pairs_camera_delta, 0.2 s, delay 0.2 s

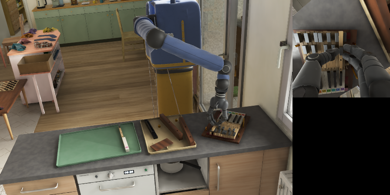R 433 154 1934, -5 90 44, -85 -27 46, 8, tips 0 -16 176, 15 14 177, -15 15 179. Base. Camera 1131, -8 -89 -45

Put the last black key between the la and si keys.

position x=+0 y=+0 z=+0 grip=+5 thumb thumb_x=+0 thumb_y=-1 thumb_z=+0 index index_x=+0 index_y=+3 index_z=+0 middle middle_x=+0 middle_y=+4 middle_z=+0
